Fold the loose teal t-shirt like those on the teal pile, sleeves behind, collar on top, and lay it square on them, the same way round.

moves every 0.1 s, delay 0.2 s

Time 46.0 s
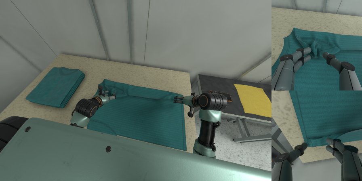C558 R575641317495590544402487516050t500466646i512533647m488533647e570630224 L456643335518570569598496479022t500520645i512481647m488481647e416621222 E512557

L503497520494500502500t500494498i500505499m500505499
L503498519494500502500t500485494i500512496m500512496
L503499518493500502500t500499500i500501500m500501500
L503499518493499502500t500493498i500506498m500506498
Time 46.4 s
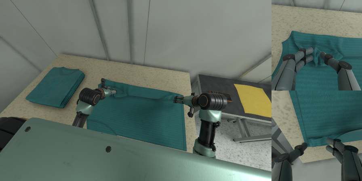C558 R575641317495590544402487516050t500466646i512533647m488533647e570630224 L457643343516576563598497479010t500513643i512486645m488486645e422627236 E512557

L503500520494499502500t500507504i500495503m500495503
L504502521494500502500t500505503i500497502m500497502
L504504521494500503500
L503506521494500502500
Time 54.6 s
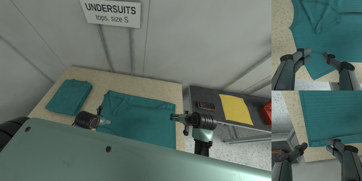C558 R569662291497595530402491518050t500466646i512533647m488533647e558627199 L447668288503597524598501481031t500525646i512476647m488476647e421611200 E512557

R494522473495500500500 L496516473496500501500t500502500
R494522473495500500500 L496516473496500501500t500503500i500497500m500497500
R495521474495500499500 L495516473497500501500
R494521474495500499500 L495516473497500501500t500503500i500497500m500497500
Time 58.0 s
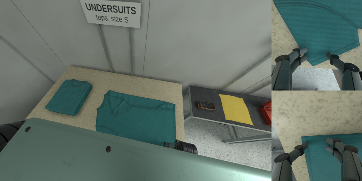C558 R564699257500599511402498519050t500466646i512533647m488533647e549614177 L442699257499599511598503481050t500534646i512467647m488467647e428598185 E512557

R500504500 L500504500
R500503500 L500503500
R500502501
Rt500501500i500499500m500499500 L500502500t500499500i500501500m500501500
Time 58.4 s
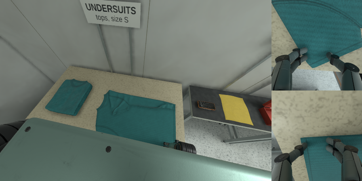C558 R564700257500599511402498519050t500466646i512533647m488533647e549615178 L442700257499599511598503481050t500534646i512467647m488467647e428599185 E512557

R499502501500500501500t500505499i500496499m500496499 L499502501t500495499i500504499m500504499
R498502501t500510498i500492498m500493498 L498502501t500489498i500508498m500508498
R497502501t500517496i500487497m500487497 L497502501t500481495i500514497m500514497
R497502501t500523493i500482496m500482496 Lt500475492i500520495m500520495
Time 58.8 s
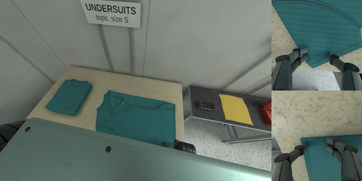C558 R564700257500599511402497519043t500470645i512530646m488530646e548615178 L441701257499599511598503481043t500531645i512470646m488470646e427599186 E512557

R497501500t500520493i500483496m500483496 L498501501t500480493i500517496m500517496
R498500500500500501500t500512497m500489498 L498500501500500501500t500490497i500510498m500511498
R498500500t500502501i500495500m500496500 L498500501t500499502i500503501m500503501
R498500501t500497503m500499501 L498500500t500503503i500499502m500500502
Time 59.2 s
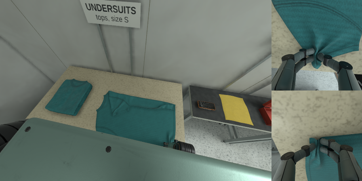C558 R562701257499599511402496519004t500492639i512513643m488513643e548615178 L440701257499599511598504481003t500509639i512489642m488489642e426599186 E512557

R498500501t500494504i500501502m500502502 L497499500t500505503i500497502m500497502
R498500501t500491504i500504502m500505502 L497499501t500508504i500494503m500494503
R498500501500500501500t500489505i500507503m500507503 L497500501500500501500t500510504i500492503m500492503
R498500501t500493503i500505502m500504502 L498501501t500506503i500495502m500494502
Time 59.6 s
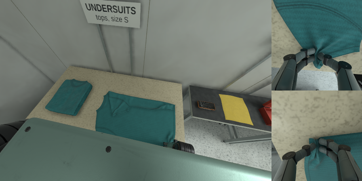C558 R561701257498599511402496519012t500486643i512515645m488515645e546615178 L439701257498599511598504481012t500514643i512485645m488486645e425599186 E512557

R498501501500500501500t500494503i500503502 L499502500500500501500t500506503m500495502
R498502501500500501500t500498502i500499501m500498500 L498502501500500501500t500502502i500502500m500500501
R498502501500500502500t500504499i500496499m500495499 L498502501500500502500t500498500i500505499m500504500
R497503501t500513495i500490496m500489496 L497503501t500489496i500511497m500511497
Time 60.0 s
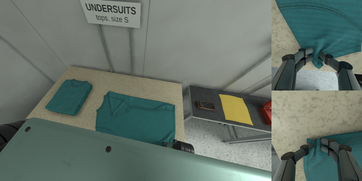C558 R561700258497599511402495519019t500483644i512518646m488518646e546615179 L438701258497599512598505481018t500517644i512482646m488482646e424599187 E512557

R497503501500500502500t500521490i500483493m500483493 L497504501500500502500t500479490i500517493m500518493
R497502501501500503500t500522489i500481492m500482492 L497503501500500503500t500477488i500519491m500519491
R498501501t500518490i500483493m500484493 L498501501t500481490i500516493m500516493
R498501500500500502500t500519490 L498501500501500503500
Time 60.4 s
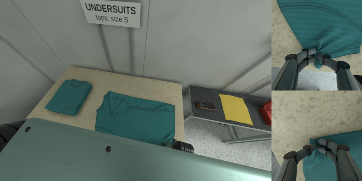C558 R559701258494599512402492519001t500492641i512511644m488510643e547615178 L437701257495599512598508481000t500508641i512491643m488492643e425599186 E512557

R498501500500500503500t500519489i500483493m500484493 L497501500501500503500t500481490i500516493
R498501501501500504500t500520489 L498501500500500504500t500480489i500517492m500516492
Rm500483493 L498502501500499503500
R499502500500500502500i500482492 Lm500516492
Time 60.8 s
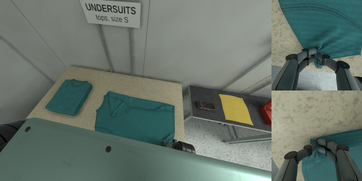C558 R558701258490599513403488519001t500492641i512510644m488510644e549615178 L437701258491599513597512481000t500508641i512491644m488492644e428599186 E512557

L499502500500500501500
Rt500520488m500482492
hold
Rt500521488
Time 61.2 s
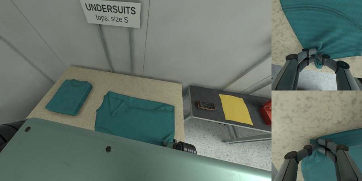C558 R558701258489598513403486519000t500492642i512510644m488509644e550615178 L436701258489599513597513482000t500508641i512491644m488492644e429600186 E512557

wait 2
R499501500 L499500501
L499498501
R500500501499499500500i500481492 L499496501499500499500
R500498501 L500493501
R500496502498500500500i500481491 L501489502499500499500m500517492
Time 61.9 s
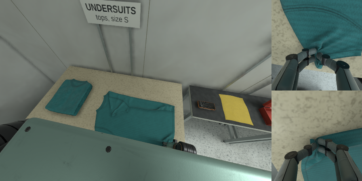C558 R558701258488599512403486518000t500492642i512510645m488509645e550615178 L436700258490599512597513482000t500508641i512491644m488492644e428599186 E512557

R501495501m500482491 L502487503499500499500
R501494502498500501500t500522487 L501484504498500498500
R501493502497500501500 L501482506498500498500
R501492504497500501500 L502481508498500498500
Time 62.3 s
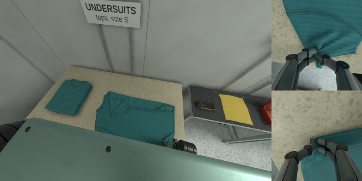C558 R558699258488599510403486519000t500492642i512510645m488509645e550616179 L437695259491599511598510481000t500508642i512491644m488492644e425598186 E512557

R501492505497500501500 L503480510498500498500t500479489
R502492505496499501500 L503480513498500498500
R502492505495499501500 L504481516498500498500i500518492
R502492507495500501500 L504481519498500499500t500479488i500519491m500518491
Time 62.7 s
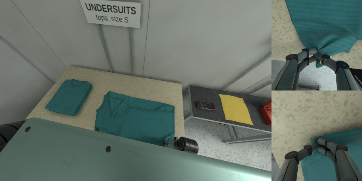C558 R559695260486599504403486519000t500492642i512510645m488509645e551618182 L438686264495600508598507481000t500507642i512491645m488491645e420599188 E512557

R502493507495500501500 L505481521497500499500
R502494508495499501500 L506483523497500499500
R503495508495499501500 L506484525498500499500
R503495509495500501500 L506486526498500499500
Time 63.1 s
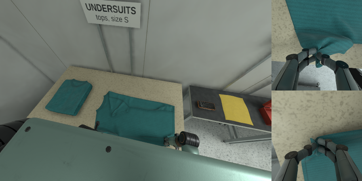C558 R559693262485599498403486519000t500492642i512510645m488509645e553621187 L440679271496600504598505481000t500507642i512491645m488491645e417605195 E512557

R503495509495500501500 L506487525498500499500
R502496510495500501500 L506489526498500499500
R502496510496500501500 L506491527
R502497510496499501500 L506493527498500499500
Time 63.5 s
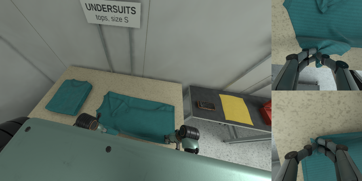C558 R560691266484598491403486520000t500492642i512510645m488509645e555624194 L442673282498600502598503481000t500507642i512491645m488491645e416614207 E512557

R503497510495499501500 L506494526
R503498510495500501500 L506496527499500499500
R503499510495500501500 L507499527499500499500
R503499510495500501500 L506501526498500500500
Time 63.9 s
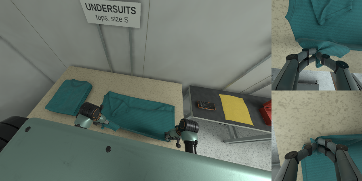C558 R561690270482597483403486521000t500492642i512510645m488509645e556627201 L445671295499600499598501481000t500507642i512491645m488491645e419621219 E512557

R503500510495499501500 L506502527497500500500
R502501509495499501500 L506504527496500501500
R502501509495500501500 L506507527496500501500
R502502509495500501500 L507508526496500501500
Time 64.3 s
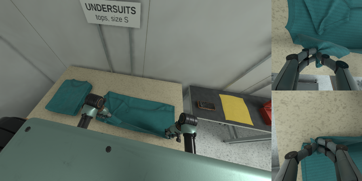C558 R562690274481595476403486521000t500492642i512510645m488509645e558629210 L448673306499600494598500481000t500507642i512491645m488491645e426627233 E512557

R503502509495499501500 L506509525496500501500
R502502508495499501500 L506511523497500501500
R502503508495500501500 L505513522496500501500
R502504506494500501500 L504514520493500501500
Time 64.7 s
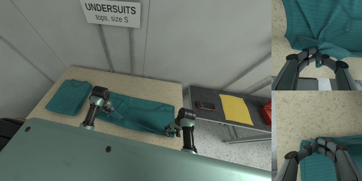C558 R563691278480593469403486521000t500492642i512510645m488509645e559630218 L450677316497599489598500481000t500507642i512491645m488491645e433630246 E512557

R502504506494500501500 L504515519489500502500
R502504506494499501500 L504516517487500503500
R502505505494499501500 L504517515487500503500
R501505504494500501500 L503517513488500503500
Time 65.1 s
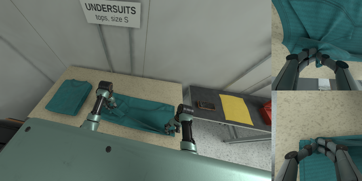C558 R564693280478589461403487522000t500492642i512510645m488509645e561631226 L451684324495596474598500481000t500507642i512491645m488491645e439629261 E512557

R501504503495500501500 L502516511489500503500
R501503502496499501500 L502514508490500502500
R501503502496499501500 L502512507491500502500
R501503502497500501500 L501510506493500501500
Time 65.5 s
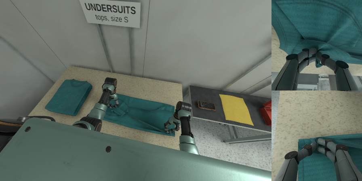C558 R564695282477586454403487523000t500492642i512510645m488509645e562630232 L453691328491590457598500480000t500507642i512491645m488491645e445625276 E512557

R501502501497500501500 L501508504495500501500
R501501500 L500505502496500501500
R500500500499500500500 L500502501
L500500500
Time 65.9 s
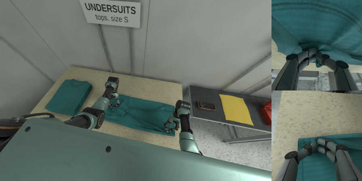C558 R564696283476583450404487523000t500492642i512510645m488509645e563629236 L453695330490585448598500480000t500507642i512491645m488491645e447621285 E512557

hold
hold
hold
L500499499499500500500
hold
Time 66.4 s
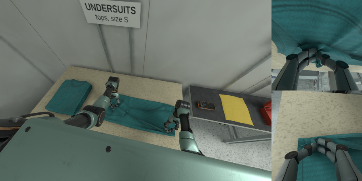C558 R564696283476583449404487523000t500492642i512510645m488509645e563629236 L453695331490585449598500480000t500507642i512491645m488491645e447620286 E512557

R500500498
hold
hold
hold
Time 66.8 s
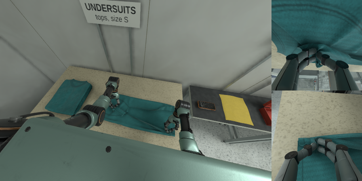C558 R564696283476583449404487523000t500492642i512510645m488509645e563629236 L453695331490585448598500480000t500507642i512491645m488491645e447620286 E512557

R501499499t500520489i500483492m500483492 Lt500481489i500517492m500517492
R502499499t500517491i500485493m500486494 L500500500t500483491i500515493m500514493
Rt500511495i500490496m500491496 Lt500489495i500510496m500509496
R502499500t500499500i500500499m500501500 L500499501t500501500i500500499m500499500
